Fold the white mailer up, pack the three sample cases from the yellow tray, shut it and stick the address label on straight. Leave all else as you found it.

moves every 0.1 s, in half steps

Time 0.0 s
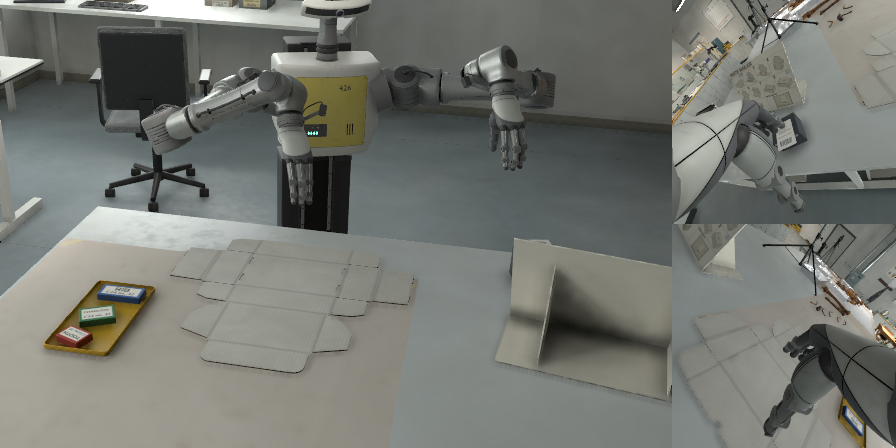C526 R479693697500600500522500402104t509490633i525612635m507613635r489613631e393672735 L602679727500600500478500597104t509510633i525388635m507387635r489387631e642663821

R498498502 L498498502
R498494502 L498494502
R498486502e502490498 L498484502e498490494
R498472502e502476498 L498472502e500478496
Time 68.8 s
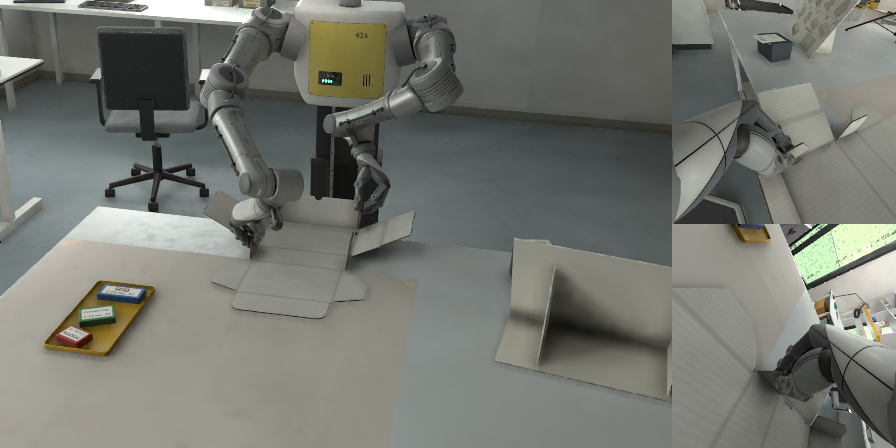C526 R449730699511590543402504517000t517542634i524556635m506556634r488555631e429645739 L518724741461575447409477534000t517459634i525444636m506444634r488447632e559634729

Rt503532484 L500498502t503467484m500507497
R502498502t503532484 L498498504t503467484
R502498502t503532484 Lt503467484
Rt503532484r500496498 Lt503467484
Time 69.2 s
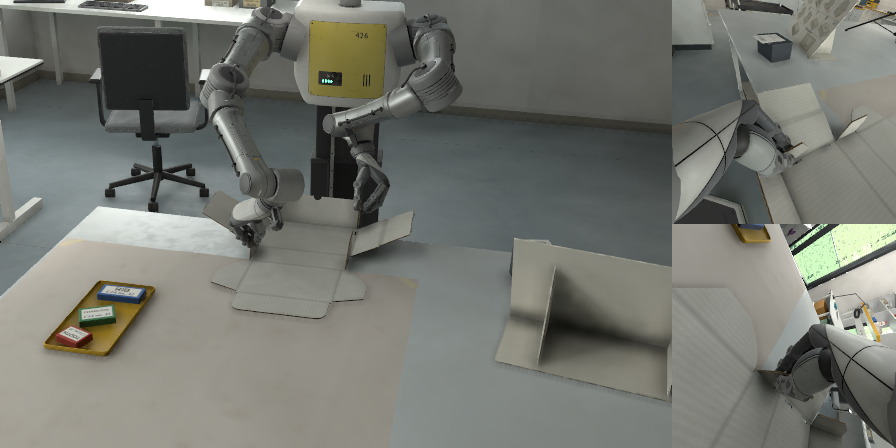C526 R449731699511590543402504517000t517542634i524556635m506556634r488555631e430645739 L518724741461575447409477534000t517459634i524444636m506444635r488447632e558635729

Rt503532484 Lt503467484
Rt503532484 Lt503467484
Rt502532484r501496498 Lt503467484r501507497
R502498504498500500500t502532484 L500500500t503467484
R500494498492500501500t502532484 L498500494t502467484
R499490492486502503500t502532484 L497498484t502467484
R497486486476502504500t502532484 L494498469t502467484
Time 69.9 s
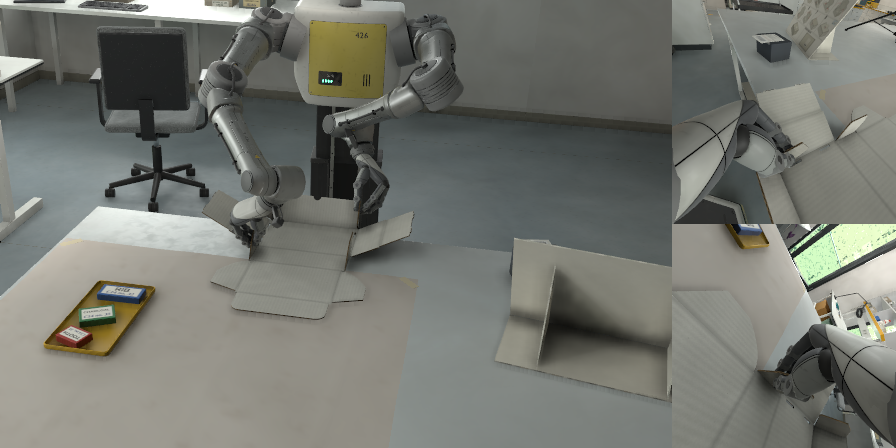C526 R449730697510592538402503517000t517542634i524556635m506556634r489554630e428644739 L518724739461575447409477533000t517459634i524444636m506444635r489448632e559634729

R497482482468500504500t502532484m500493496r500497499 L493498459t502467484m499506497
R500480480465500505500t502532484i497482491r500498499 L493498457t502467484
R500480480463502505500t502532484m500493497r500499500 L493498455t502467484
R499484482463502505500t501532484 L493498455t502467484r500507496
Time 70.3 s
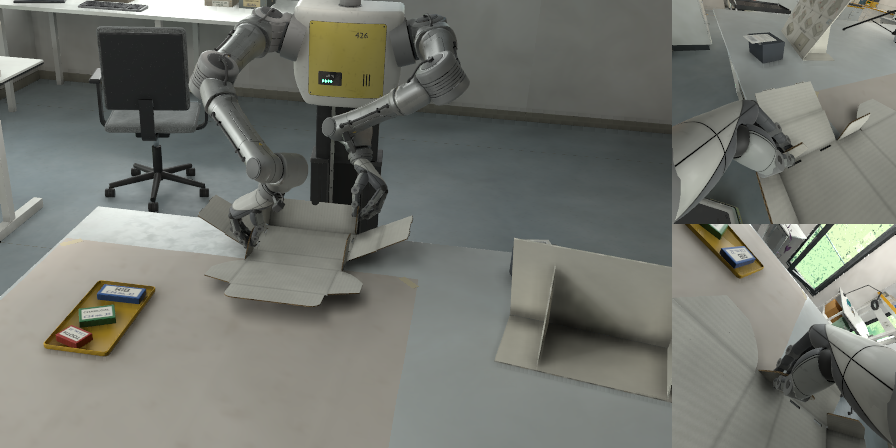C526 R448727692506599514401504516000t517542634i526556635m506555634r489554630e422637740 L516724730461576447409477533000t517459634i524444636m506445634r489448632e563630729

R499486484463500505500t501532484i495483492 L493498457t502467484
R502490502463500505500t501532484 L494498471t502467484
R504494520462500505500t501532484m500494497r500498499 L497498488t501467484r500506497
R508498531461500507500t501532484 L497498492510500501500t501467484
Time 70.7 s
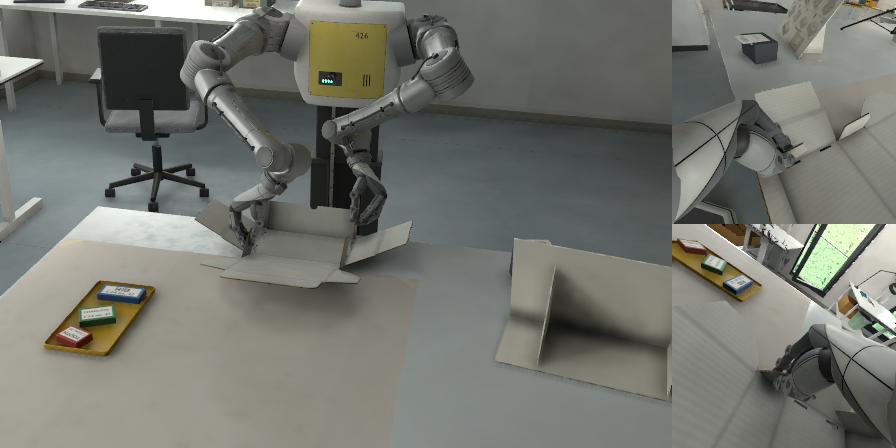C526 R448725690502599488401504516000t517542634i527556635m506555634r489554630e417632741 L515724723462576447409477534000t517459634i524444636m506445634r489447631e565628729

R507500535463500507500t501532484i494482491 L495498486522500500500t501467484r500506497
R510502533463500505500t501532484m500494498r500499500 L496500480528498498500t501468484
R510502533463500505500t501532485i494481491 L496502478530500498500t501468484
R508502531463498505500t501531484 L494502477530500498500t501468484
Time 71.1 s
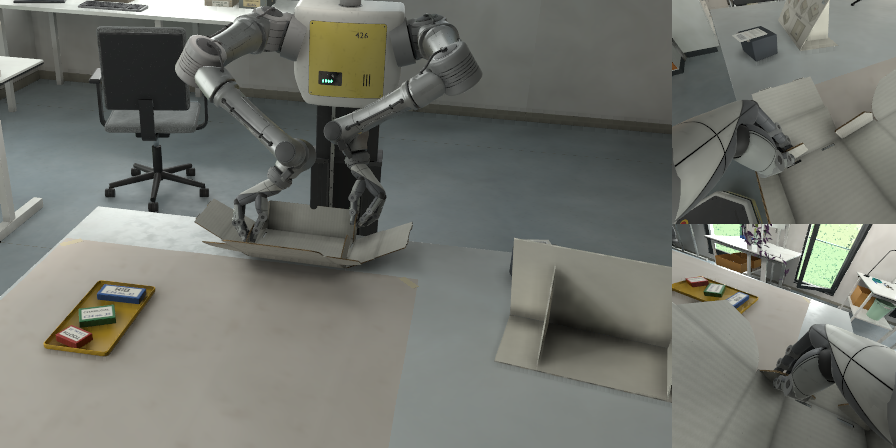C526 R448725695497593462401503515000t517543634i526557635m506556634r489554630e415629742 L515725720465586463408474528000t517458634i524444636m506444634r488447631e570624729

R508504531464498503500t501531484i495480490r500498499 L494502479530500498500t501468484
R508508531466498501500t501531484 L494504479530500498500t500468485e520496502
R508512529470498502500t501531485 L494506479530500500500t500468485
R506516529472498504500t501531485 L494506479530498498500t500468485
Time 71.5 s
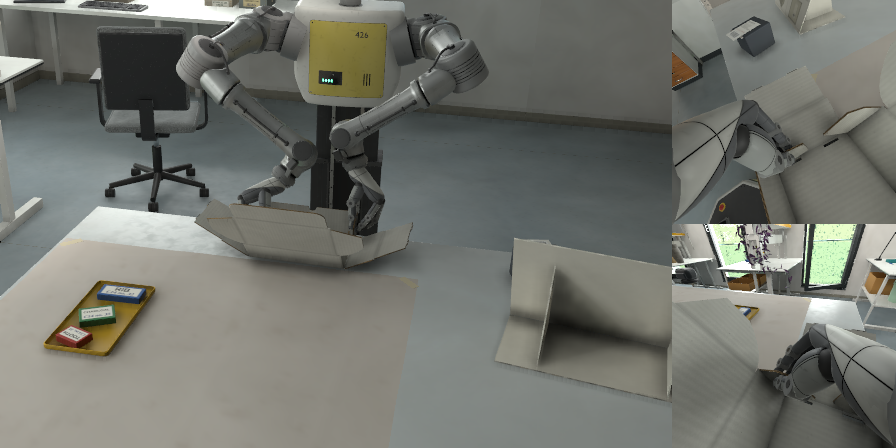C526 R449724699496580440401505513000t517543633i525557635m506556634r489554630e416630742 L515727717467593483407472522000t517458634i524444636m506444635r488446631e573623730

R506520527472498504500t501531485 L494508479530498498500t500468485
R506524525474498502500t504532484i495481491m500492496 L493508483526500500500t500468485
R506526525474498502500t504532484 L493506487518500501500t500468485
R504528520480496502500t504532484 L495506492510498503500t499468485
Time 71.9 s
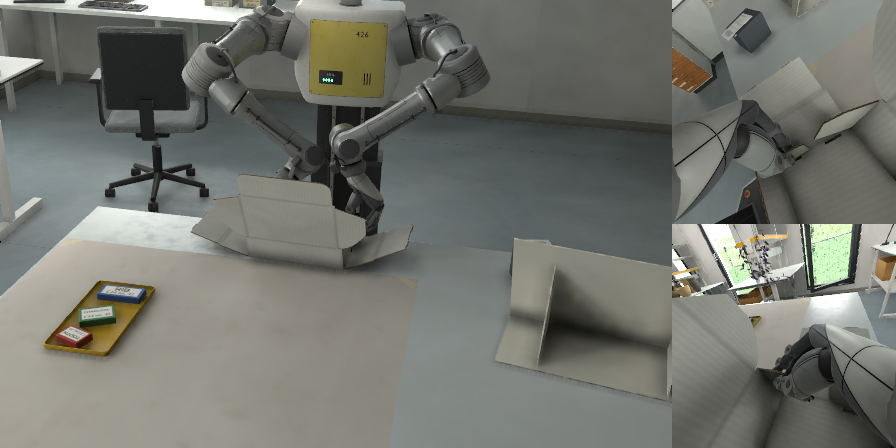C526 R450725704494566425401505512000t517543634i528557635m507556634r489555630e420635741 L514728714470595500406470517000t517459634i524444636m506444635r488445632e574626730

R503526510484496503500t504532484i493482491e527526494 Lt499468485i497519491r501509495
R504524506490498501500t504532484e535516493 L494504498502498502500t499468485
R504524502492498501500t504532484r500497499e531510492 Lt499468485
R502520498t504531484i501481491 Lt499468485
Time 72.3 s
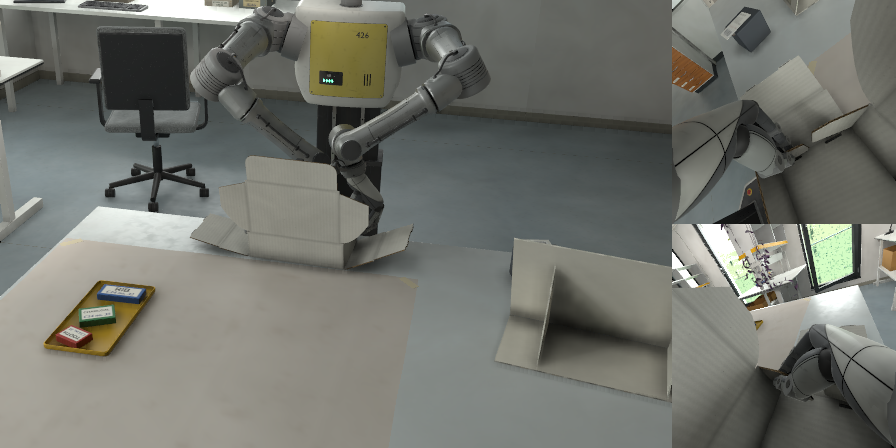C526 R451726706494557418401505511000t517543633i519557635m507557634r489555630e425638739 L514728714470595501406470517000t517459634i524444636m506444635r489445632e574627730

Rt504531484 Lt499468485r500508496
R498518494t504531484 Lt499468485
Rt504530485r500496498 L496504500t498468485
Rt503530485 Lt498468485m500506497
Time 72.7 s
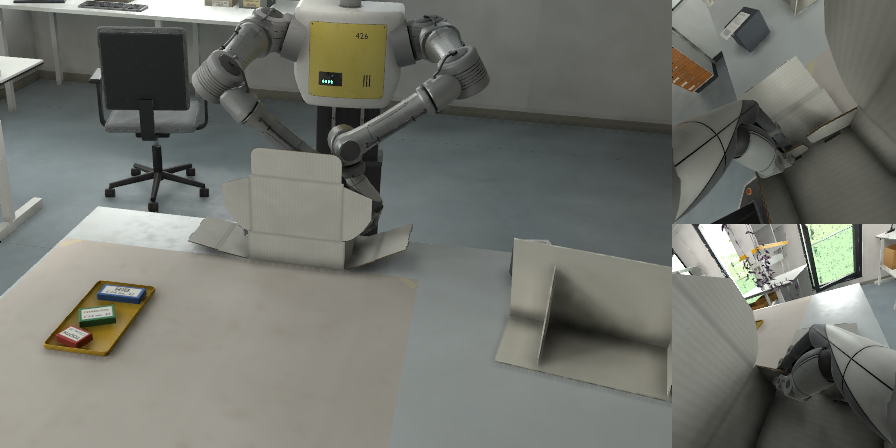C526 R450728706494556418401505510000t518544633i524557635m508557635r489556631e426638739 L514728713469595501406470516000t517459634i524444636m506444635r489445631e574627730

Rt504530485 Lt498468485
R502510502500498500500t504530485 Lt498482493i499511495m500503498r500504498
R502514506494498502500t504530485e518512497 Lt500498500i500501500m500501500r500501500
R501516508492500501500t503530485e528514496 Lt500501500i500499500m500499500r500499500
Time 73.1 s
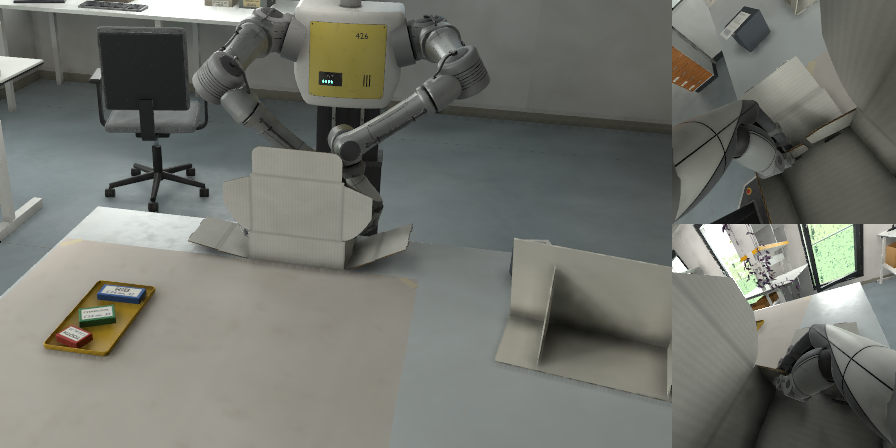C526 R450728706495554416401505509000t518544633i524557635m508557635r489556631e427639739 L514728713469595501406470516000t517460634i524444636m506444635r489445631e574627730

R502514506496500502500t504530485e520512498 Lr500499500
Rt504530485e510520501 Lt500499499i499498500m500498500r500499500
Rt503530485m498490495 Lt500499499r500498500
Rt503530485 L500492502502500502500t500503499i500495500m500495500r500495500
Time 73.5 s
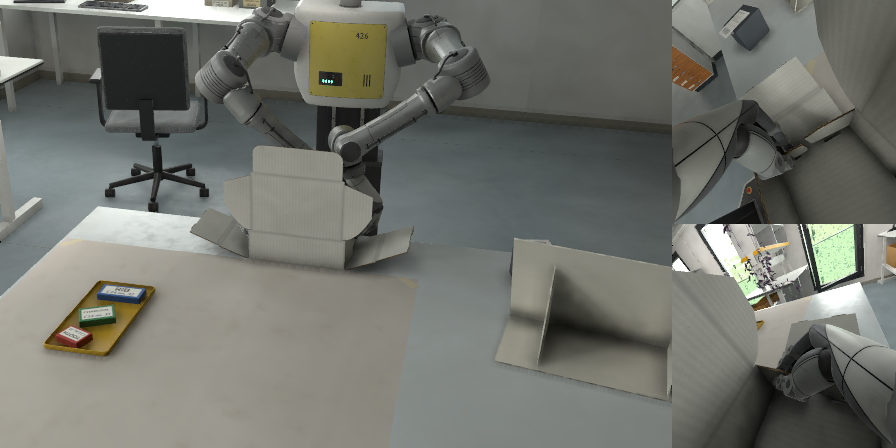C526 R450728706495555416401504509000t518544633i524557635m508558635r489556631e428638739 L514728713469595501406469516003t517461634i523442636m506442635r489443632e575627730

Rt503530485 L502476502502500506500t499508499i500488499m500491500r500489500
Rt503530485 L504464502501500510500t499508500i501489499m500491500r500491499
Rt503530485 L504460502503500512500t499504501i501493500r500492500
Rt503530485 L508456495501502516500t500500501m501498501
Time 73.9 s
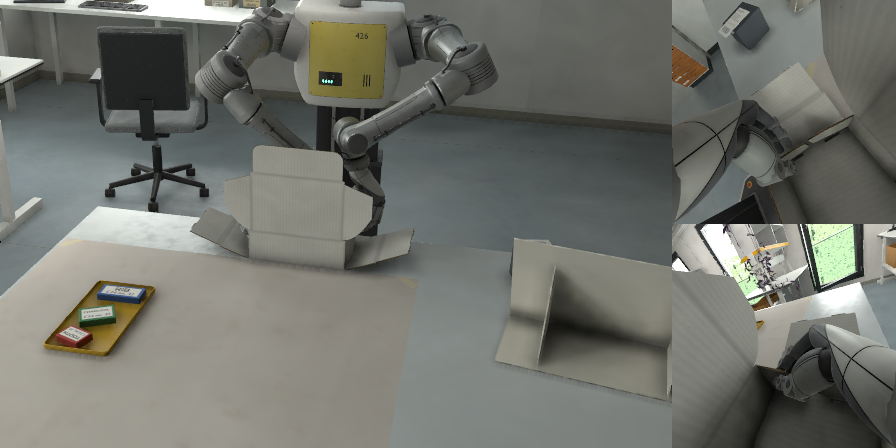C526 R450728706494555417401504510000t518544633i524557635m507557635r489556631e428638739 L514722714463593503408463515021t515469634i524431635m506433635r489433631e580624730

Rt503530485 L521450482498504524500
Rt503530485 L543448467494504530500i500501500
Rt504530485 L562454453489506533500t500499500
Rt503530485 L575464444487508535500e618494551
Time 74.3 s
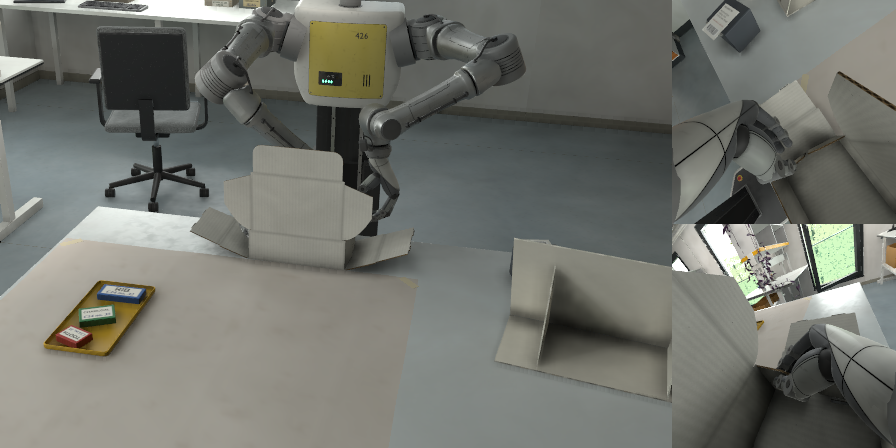C526 R450728706494555417401504510000t518544633i524557635m507557635r489556631e428638739 L521712707445584500418446520019t516467634i524432635m507432636r489431631e600620737

Rt503530485 L581472440489508535500
Rt503530485 L587486442495508538500
Rt503530485 L594506447501506538500
Rt503530485 L600526451505504535500
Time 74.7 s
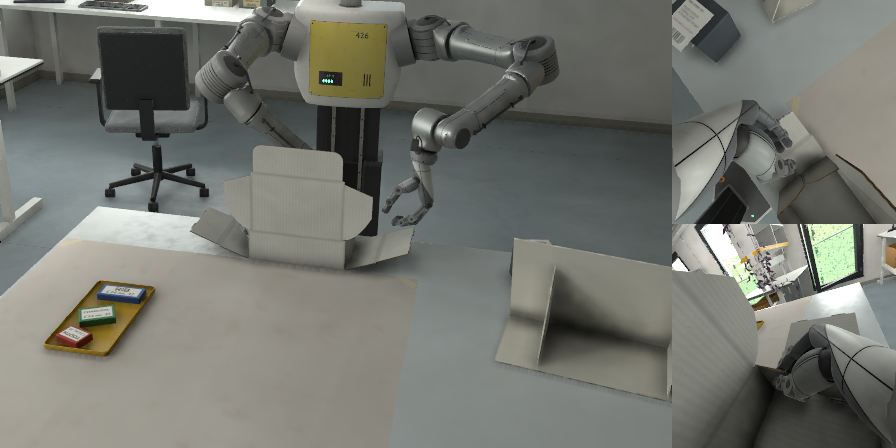C526 R450728706494555417401504510000t518544633i524558635m507557635r489556631e428638739 L538708695425566502436428527019t516467634i524432635m507432636r489431631e623624750

Rt503530485 L600542457510504533500
Rt503530485 L587558469514504529500
Rt503530485 L562572481514504525500
Rt503530485 L529580490513502517500
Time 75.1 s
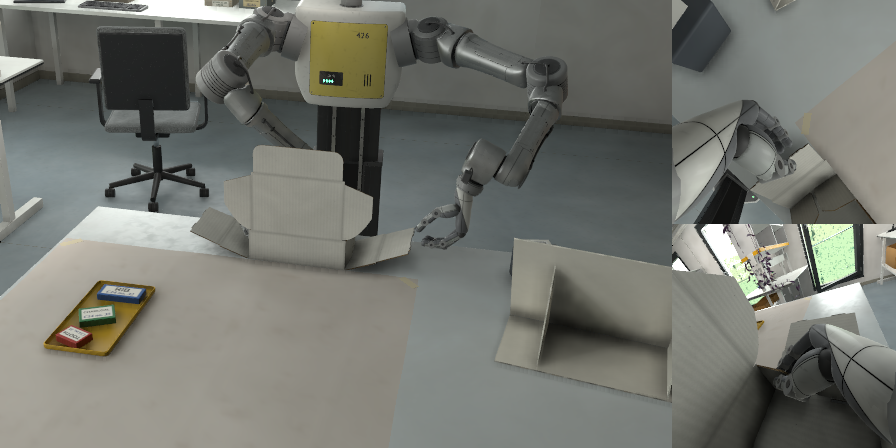C526 R451728706494555417401504510000t518544633i524558635m507557635r489556631e428638739 L556719688413549510454414521019t516467634i524432635m507432636r489431631e632641758

Rt503530485 L498582500511502511500
Rt503530485 L484566505508500505500
Rt503530485 L486534505
Rt503530485
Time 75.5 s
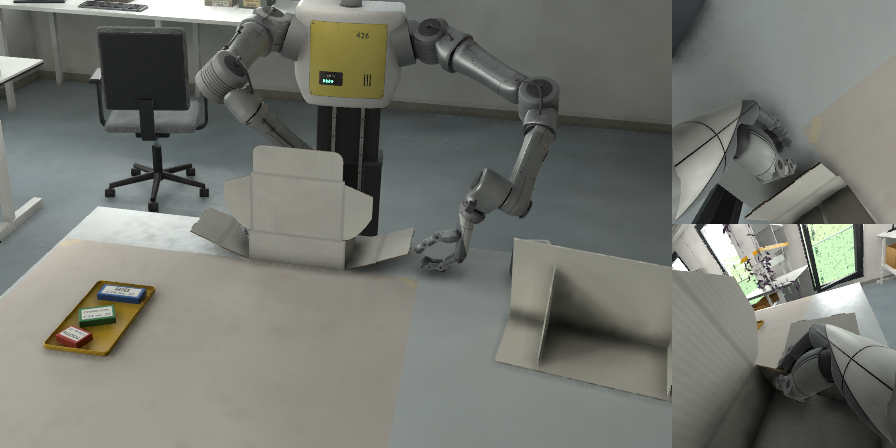C526 R451728706494555417401504510000t518544633i524558635m507557635r489556631e428638739 L555732688411544513458411516019t516467634i524432635m507432636r489431631e628652757

Rt503530485 L498498502500500500500
Rt503530485 L498498502
Rt503530485
Rt503530485
Rt503530485
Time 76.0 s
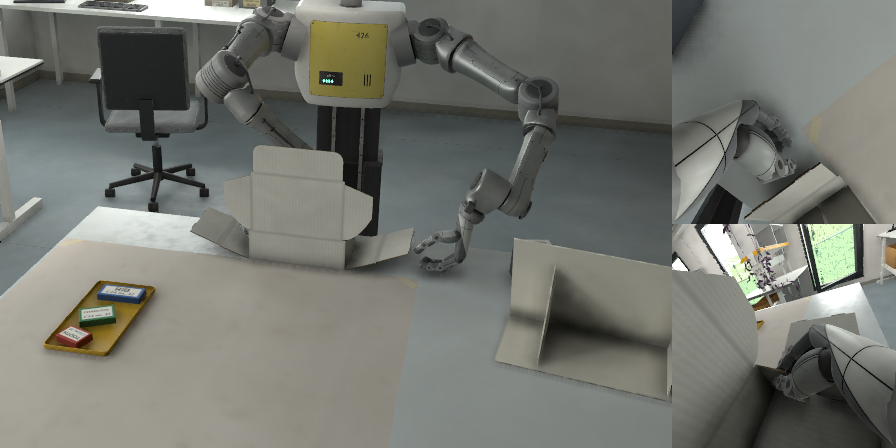C526 R451728706494555417401504510000t518544633i524558635m507557635r489556631e428638739 L555732688411544513458411516019t516467634i524432635m507432636r489431631e628652757

Rt503530485
Rt503530485 L496498500
Rt503530485
Rt503530485
Rt503530485
Rt503530485 L498500504t500501500i501499500m500498500
Rt503530485 L487510509500498502500t499505500i501495500m500495500r499496500
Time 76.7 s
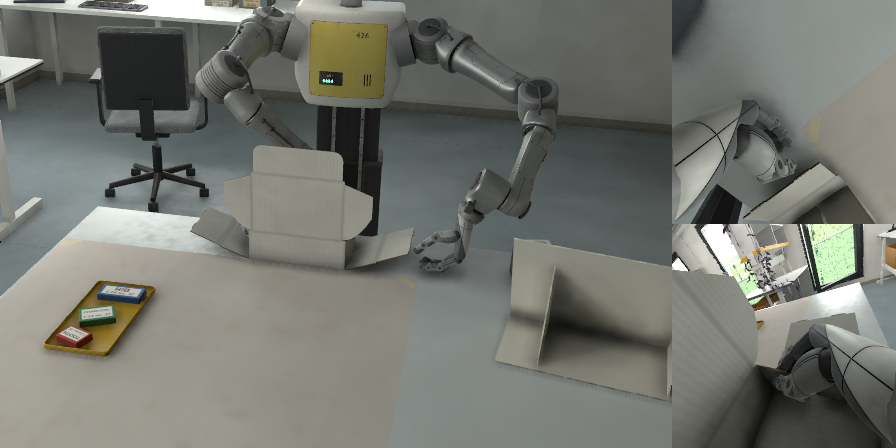C526 R451728706494555417401504510000t518544633i524558635m507557635r489556631e428638739 L555732688411544513458411516019t516467634i524432635m507432636r489431631e628652756

Rt503530485 L473520512502496504500t499508500i500492500m500492500r499492500
Rt503530485 L461508513502496506500t498510500i500490500m500490500r500490500
Rt503530485 L449498514501500508500t498511500i500489500m499483500r500489500e487506489
Rt503530485 L445484512503502512500t498511500i500489500m499483500r500488500e489504491
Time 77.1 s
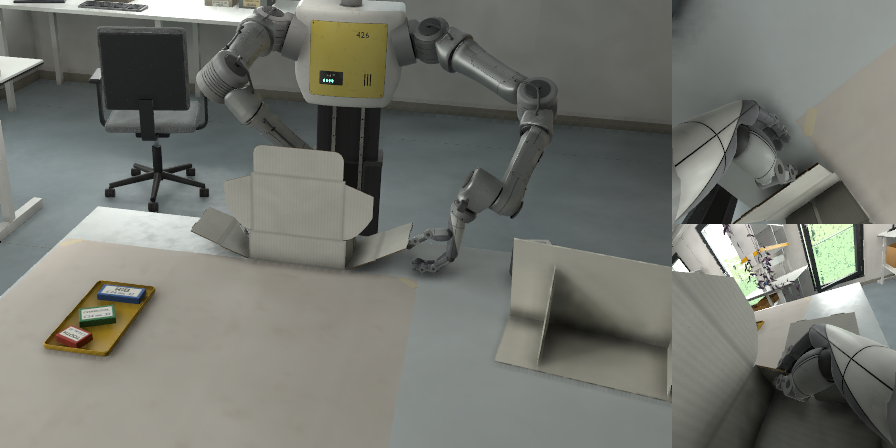C526 R451728707494554416401504509000t518544633i524558635m507557635r489556631e428638739 L549731690410542511459410516037t514477634i525421635m507426635r489422631e627652755

Rt503530485 L449470508503502514500t498514499i500489500m499477499r500485500
Rt504530485 L455460507501500512500t498510499i500492500m499478499
Rt504530485 L459454507499500510500t499507499m500490500r500495500
Rt504530485 L457456507499500510500t499504500m500502501
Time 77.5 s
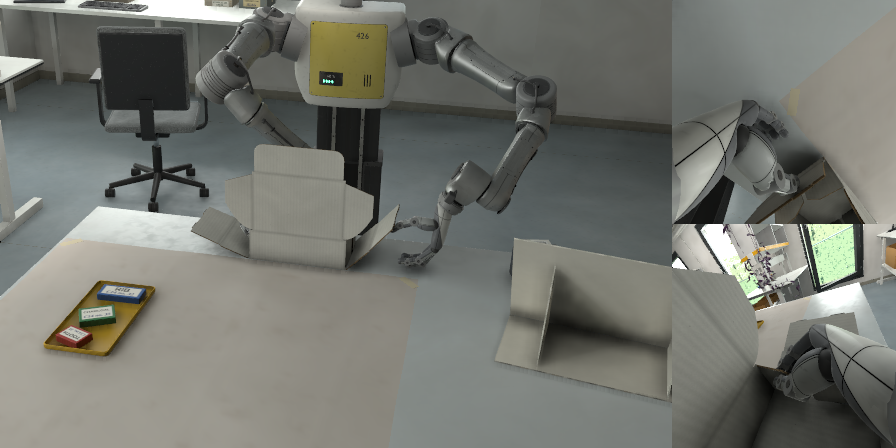C526 R451728707494555417401504510000t518544633i524557635m507557635r489556631e428638739 L539724691408536512466407515067t512489634i525410635m506401634r489408631e626650754

Rt504530485 L453464508501500510500m501508501r500501500
Rt504530485 L449470508501502508500
Rt504530485 L445476508502502506500
Rt504530485 L443482508
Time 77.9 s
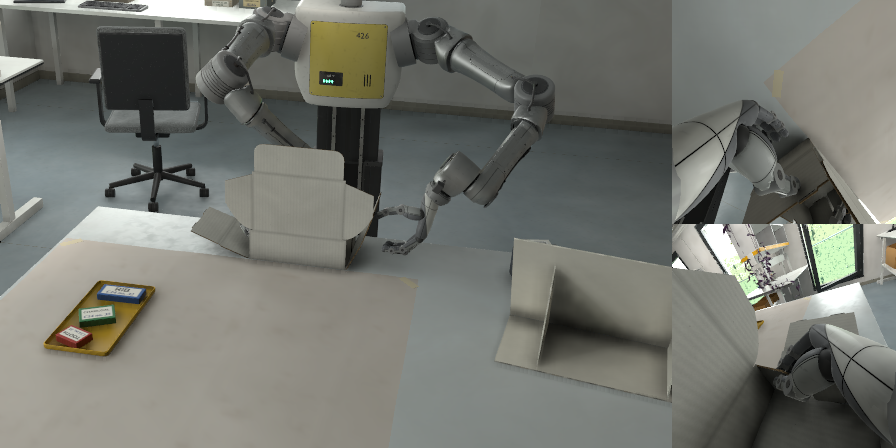C526 R451728707494555417401504510000t518544633i524557635m507557635r489556631e428638739 L529717692406530513472405515066t512491634i525409635m507409635r489408631e624650752

Rt504530485 L441486508
Rt504530485 L439492507496498496500t500499500
Rt504530485 L439496509491498487500
Rt504530485 L441500510490498479500
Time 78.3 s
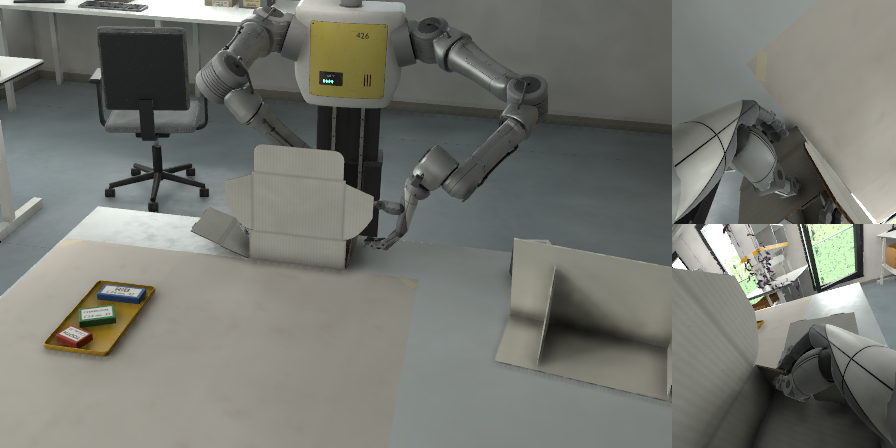C526 R451728707494555417401504510000t518544633i524557635m507557635r489556631e428638739 L517716694407534512469407517066t512491634i525409635m507409635r489408631e618647747

Rt504530485 L441502508488496473500t500499500
Rt504530485 L453504506484494469500t500499500e435430455
Rt504530485 L467506506485494465500t500498500e427422456
Rt504530485 L475506506485494463500e423428460
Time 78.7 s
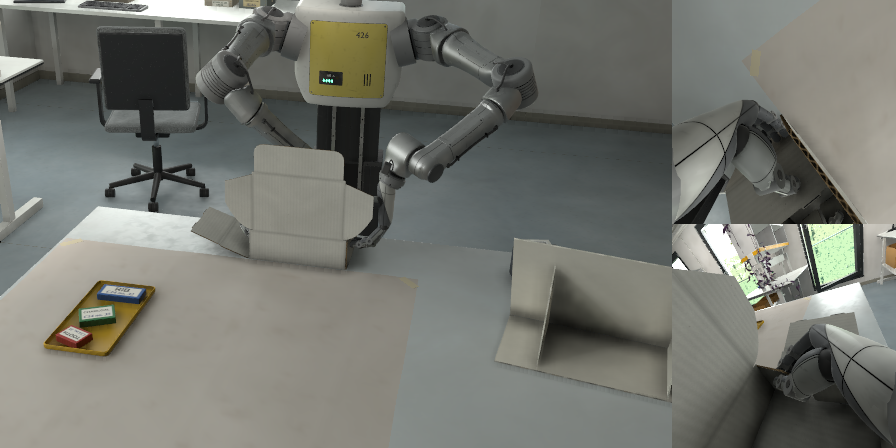C526 R451728707494555417401504510000t518544633i524557635m507557635r489556631e428638739 L509717695415553504450417525064t512490634i525409635m507409635r489408631e606633739

Rt504530485 L480508504483492463500
Rt504530485 L480510504483490463500
Rt504530485 L482514505483490463500
Rt504530485 L482516505483490463500
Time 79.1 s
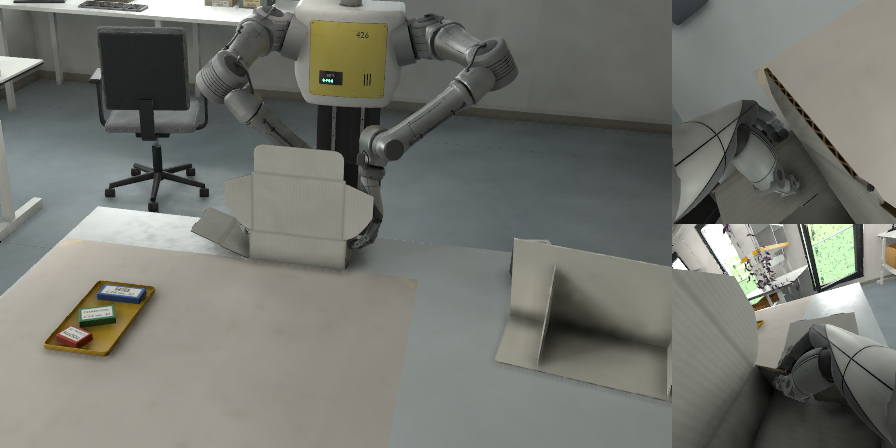C526 R451728707494555417401504510000t518544633i524557635m507557635r489556631e428638739 L506720695431572491429436530064t512489634i525409635m507409635r489408631e589621733

Rt504530485 L484518505483490465500t500499501
Rt504530485 L490512503488492477500
Rt504530485 L494506502495496490500t500498501
Rt504530485
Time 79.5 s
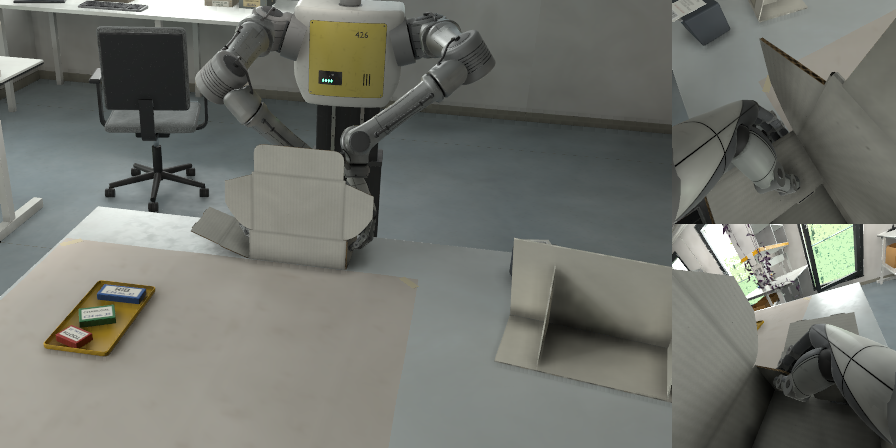C526 R451728707494555417401504510000t518544633i524557635m507557635r489556631e428638739 L504722695444581481419451531064t512489635i525409635m507409635r489408631e576618730

Rt504530485 Lt500497499i500503500m500501500r500503500
Rt504530485 Lt500494499i499505500m500502500r500506500
Rt503530485 L498504502500498496500t500494499r500505500
Rt504530485 L496510504497496490500t500493500i500505500m500503500r500505500
